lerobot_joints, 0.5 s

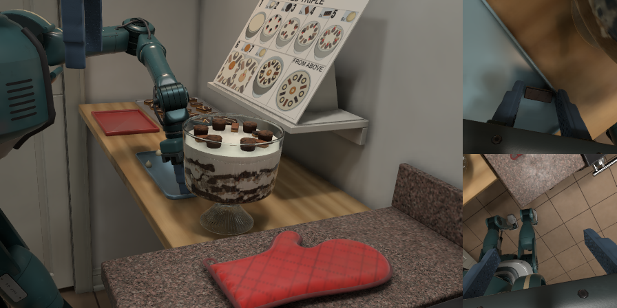R joints 159 61 -110 110 -43 116 -125, 280 -281 395, 0 1 -100, 0 -100 -1, 110. L joints 97 45 -113 119 -106 61 -132, 428 139 26, 22 -13 -97, -51 -86 0, 42. Torso joints 398. Camera 390 -877 487, 12 93 -35, 99 -10 7
{"right_j1.pos": 158.9, "right_j2.pos": 60.6, "right_j3.pos": -110.2, "right_j4.pos": 110.3, "right_j5.pos": -43.3, "right_j6.pos": 115.7, "right_j7.pos": -125.0, "right_grip.pos": 100, "left_j1.pos": 96.7, "left_j2.pos": 44.8, "left_j3.pos": -113.1, "left_j4.pos": 118.6, "left_j5.pos": -106.2, "left_j6.pos": 61.0, "left_j7.pos": -132.0, "left_grip.pos": 38, "t1.pos": 397.9}

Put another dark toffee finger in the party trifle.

{"right_j1.pos": 158.8, "right_j2.pos": 60.5, "right_j3.pos": -110.2, "right_j4.pos": 110.3, "right_j5.pos": -43.3, "right_j6.pos": 115.7, "right_j7.pos": -125.1, "right_grip.pos": 100, "left_j1.pos": 96.5, "left_j2.pos": 44.8, "left_j3.pos": -113.2, "left_j4.pos": 118.5, "left_j5.pos": -106.5, "left_j6.pos": 60.8, "left_j7.pos": -132.0, "left_grip.pos": 29, "t1.pos": 397.8}
